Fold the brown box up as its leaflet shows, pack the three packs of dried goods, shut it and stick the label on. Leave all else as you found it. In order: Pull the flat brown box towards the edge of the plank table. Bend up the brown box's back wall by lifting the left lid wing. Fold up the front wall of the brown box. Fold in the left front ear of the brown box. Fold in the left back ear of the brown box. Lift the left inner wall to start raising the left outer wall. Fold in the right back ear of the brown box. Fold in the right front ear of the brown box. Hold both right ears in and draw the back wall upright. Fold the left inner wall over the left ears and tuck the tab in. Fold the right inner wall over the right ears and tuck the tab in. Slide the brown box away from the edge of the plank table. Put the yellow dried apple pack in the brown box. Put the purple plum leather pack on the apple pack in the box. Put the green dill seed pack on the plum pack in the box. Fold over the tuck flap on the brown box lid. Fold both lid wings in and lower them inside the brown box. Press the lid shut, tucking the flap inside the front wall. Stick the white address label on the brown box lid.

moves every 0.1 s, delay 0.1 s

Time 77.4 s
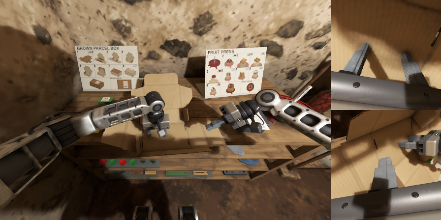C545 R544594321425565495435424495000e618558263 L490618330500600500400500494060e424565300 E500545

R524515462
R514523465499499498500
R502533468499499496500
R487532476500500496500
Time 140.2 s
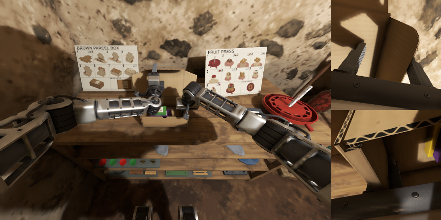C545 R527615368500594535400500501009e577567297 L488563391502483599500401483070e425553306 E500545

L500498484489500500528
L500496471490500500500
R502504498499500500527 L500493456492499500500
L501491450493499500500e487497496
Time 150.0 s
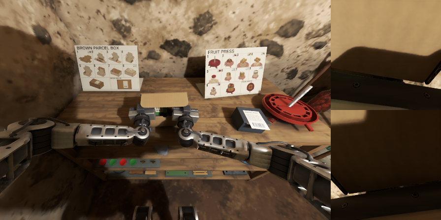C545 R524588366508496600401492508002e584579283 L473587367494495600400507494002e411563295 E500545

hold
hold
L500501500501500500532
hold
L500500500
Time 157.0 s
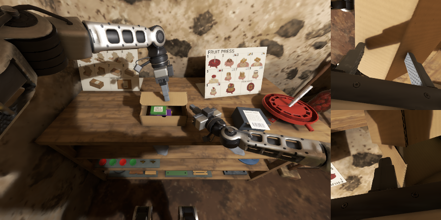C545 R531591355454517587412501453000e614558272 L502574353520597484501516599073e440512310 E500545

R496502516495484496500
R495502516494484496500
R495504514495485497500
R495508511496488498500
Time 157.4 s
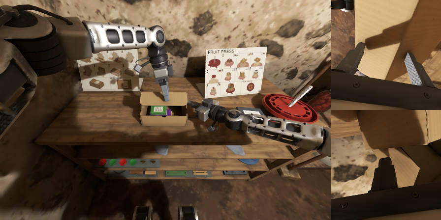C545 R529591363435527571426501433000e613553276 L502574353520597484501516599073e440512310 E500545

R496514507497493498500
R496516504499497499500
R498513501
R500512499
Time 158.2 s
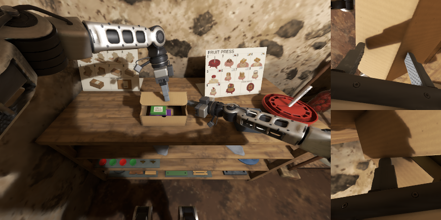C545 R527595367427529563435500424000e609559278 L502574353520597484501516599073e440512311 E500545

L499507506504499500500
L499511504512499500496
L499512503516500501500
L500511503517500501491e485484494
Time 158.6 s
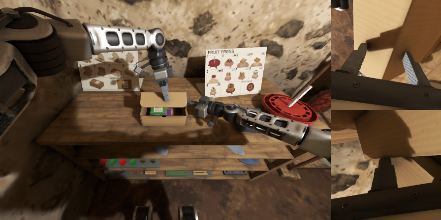C545 R527595368427529563435500424000e609560278 L502576355521597491500509600065e438512311 E500545

L500509503516500500500
L500508503515500500497
L500507503514500500500
L500507503514500500493
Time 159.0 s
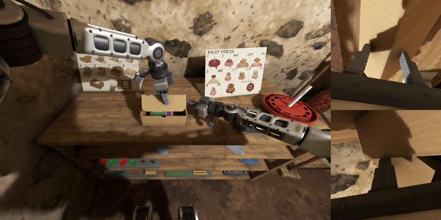C545 R527595368428529563435500424000e609560278 L502580355520597515500484599054e433506309 E500545

L499507502514500500500
L499508502514500501500
L499508503515500501500e501495498
L499508504515500501497e499503501
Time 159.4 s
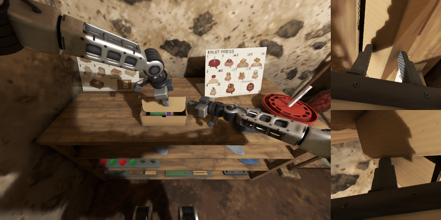C545 R527595368428529563435500424000e609560278 L502582355521591536500463593047e432501307 E500545

L499507503513499500500
L499508502511499500500
L499509502511500501500
L499510502511500501500
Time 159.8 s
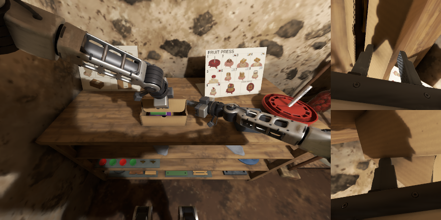C545 R527595368428529563435500424000e609560278 L502584355521582553500446584044e432501307 E500545

L499513500512499501500
L499515499512499500500
L499511500508500500500
hold
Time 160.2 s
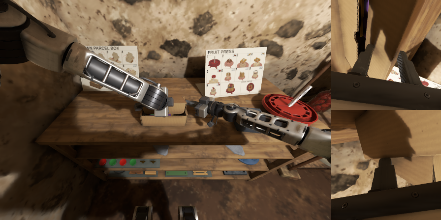C545 R527595368428529563435500424000e609560278 L502589353521572566500432574045e433506309 E500545

hold
hold
R500501497 L499502501493499501524e497498499
R503491494 L499502498486499501500e492498498
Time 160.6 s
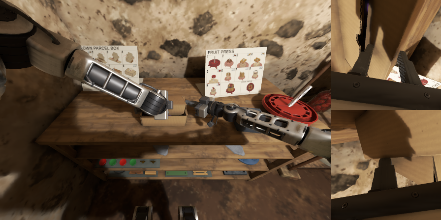C545 R527595368427529563435500424000e609559278 L502590353522570568500430572045e433508309 E500545

R518485486 L499501496483500500500
R532485479 L500500494483500500500
R524492485 L500501493484500500500
R508497496 L501502493484501500500
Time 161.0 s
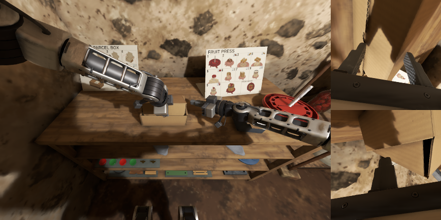C545 R534590361428531562435500424000e616552272 L501590351521584550501449586069e431505308 E500545

L500507495488501500500
L500514496492500500503
L500517497493499500500
R499501500 L500517498494500500500
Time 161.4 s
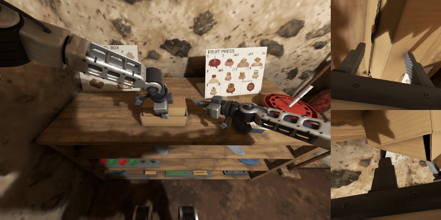C545 R537589360428531562435500424000e617551271 L501592349521592534501465594072e430507308 E500545

L500518498494500500500e503512504
L500517498494500500500e504509503
L500510498e502507502
L500504499e500504501
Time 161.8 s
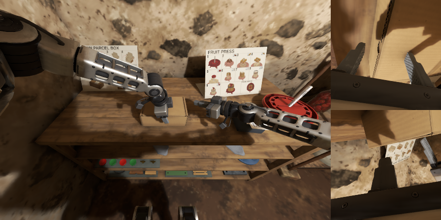C545 R536589360428531562435500424000e617552271 L501600347521594526501473596072e432512310 E500545

hold
hold
R508499489497503506500 L498482501499498500463
R515498478493506512500 L496464503498495499500
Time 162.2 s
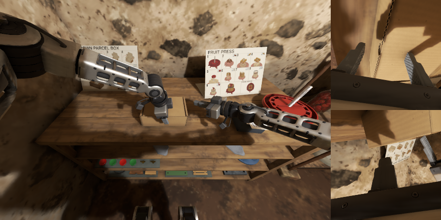C545 R536590360428531562435500424000e617552271 L501600347521594526501474596072e431513310 E500545

R517497473492507514500 L492467508498490498500
R516498474492508514500 L487482511497486498500e495490496
R516499475492508514500 L486492514497484498500
R516498475493507514500 L486496514497483498500
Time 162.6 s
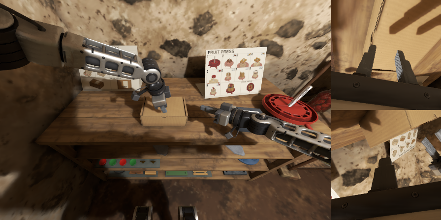C545 R543589349429524566429478433000e622555256 L498588350520595525487477596035e428507307 E500545

R516498475493507514500 L486498513497483498500
R516499475492507514500 L486499513497483498500
R517499476492507514500e501500465 L485499514497483498500
R519500478492508515540 L485498514497483498500
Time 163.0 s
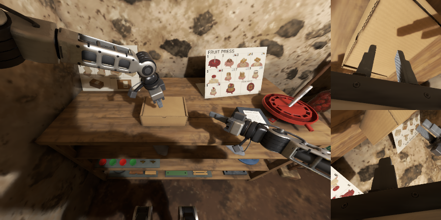C545 R550588338432518572430455444000e623558239 L492587356516595525462482591035e426507307 E500545

R521501479492508515500 L486498513496483498500
R522502481492508514500 L486498513496484498500
R523502484492507514500 L486498514497484498500e501500500
R524503486492507514500 L485498514497483498500
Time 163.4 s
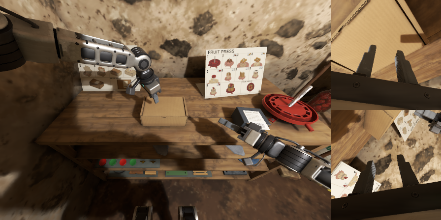C545 R559588328438512578436434460040e622558224 L485586363513596523439489578035e425509307 E500545

R526504488492508514500 L486498513497483498500
R528505489492508514500 L486499513497483498500
R529505491492507514500 L486498513497483498500
R529506493492507514500 L486498513497484498500
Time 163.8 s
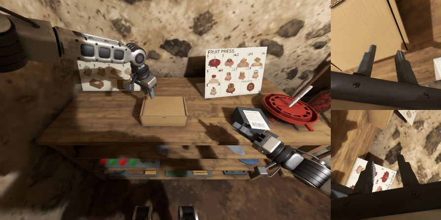C545 R571589323445510583449418475040e620555214 L479585369510597522420495560035e425509307 E500545

R529506493492508514500 L486498513497484499500
R529506493492508514500 L487498513497484498500
R529506493492508514500 L492499508498490499500e504500501
R529506493492507514500e497496491 L497500503500496500500
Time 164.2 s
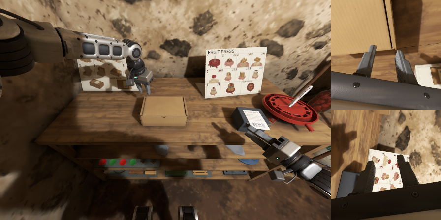C545 R584591319453509588466406491040e620551209 L473584374508598519408500538035e426512308 E500545

R530507493492507514500e495501490
R530507493492508514500e494502489
R529506493492508514500e495500490 L499500500
R527506493493507513500e495501491
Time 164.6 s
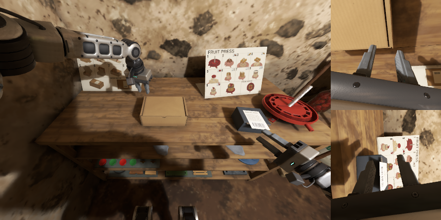C545 R597594316461511591487401506040e618550204 L472584375507598519406500535035e427511308 E500545

R518504496495505509500e497502496
hold
R500500500
hold
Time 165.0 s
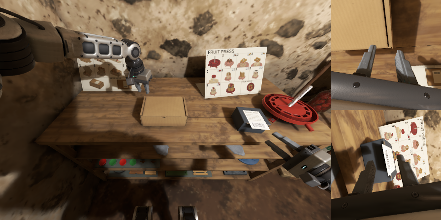C545 R605596314466513593502401514040e617550202 L472584375507598520406500535035e426511308 E500545

R500500500
hold
R500503507500501500494
R500507520500503500500
R501509527500504500500
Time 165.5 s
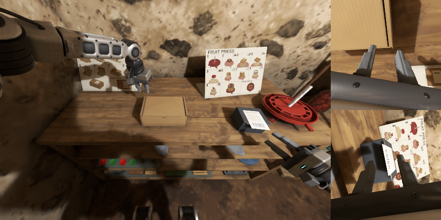C545 R605597315467513593502401514038e617551203 L472584375507598520406500535035e427511308 E500545

R502506523
R502502517
R502501515
R502501513
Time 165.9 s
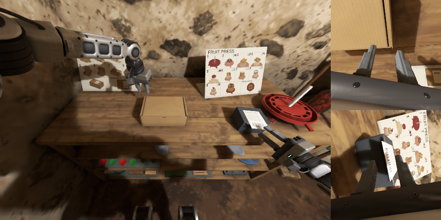C545 R606599325470512595502401514034e618557210 L472584375507598520406500535035e426511308 E500545

hold
hold
R500500499500500500466
hold
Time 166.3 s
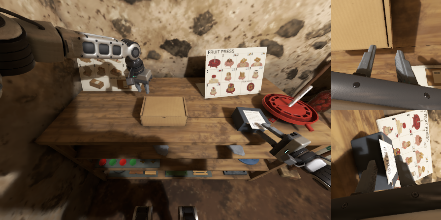C545 R606599328470513595502401514034e619558213 L472584375507598520406500535035e426511308 E500545

R500500500
hold
R500503500
R499497497
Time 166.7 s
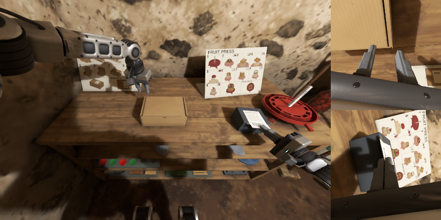C545 R606598329470512595502401513000e619558213 L472584375507598520406500535035e427511308 E500545

R499490493
R498483487
R498478485
R498475482
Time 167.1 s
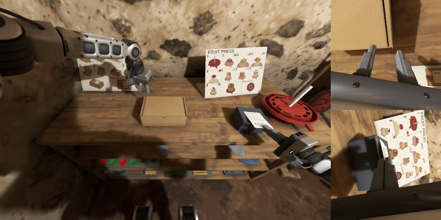C545 R606594325470513595502401514000e619554210 L472584375507598520406500535035e426511308 E500545

R497474480e490489474
R498483486e490498480
hold
hold
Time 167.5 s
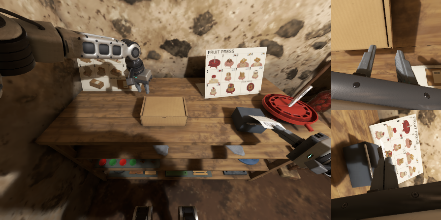C545 R605585318470513595502401514000e616549200 L472584375507598520406500535035e427511308 E500545

R500500501
R498499501
R482499507
R463499514500499500500
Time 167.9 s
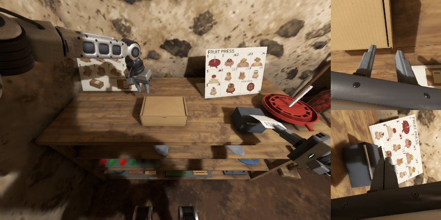C545 R604584318470513594502401514000e616549200 L472584375507598520406500535035e426511308 E500545

R455498518500498500500
R454498518
R453499518499499500500
R453499517499498500500
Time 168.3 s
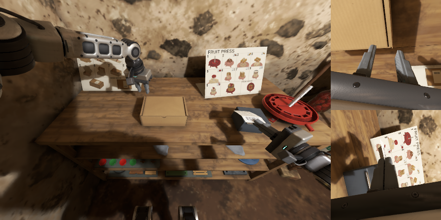C545 R586584326468512594502401514000e615558205 L472584375507598520406500535035e426511308 E500545

R454498517
R454498518500498500500
R453499518e489529531
R454499518499498500500e486528533
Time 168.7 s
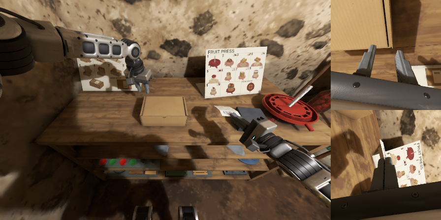C545 R566583334466513593502401514000e612571216 L472584375507598520406500535035e427511308 E500545

R454499517499498500500e481529533
R454500517e477528534
R454499518500498500500e473527534
R453499518e469525534 L503500500
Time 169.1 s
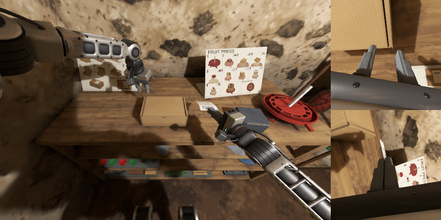C545 R545582342464513592501401515000e603585231 L472584375507598520406500535035e427511308 E500545

R453499518499498500500e466522533 L520501501
R454499518499498500500e464518531 L539503501500501500500
R455500517499498500500e462515529 L549504501
R454502516e461513525 L550505502
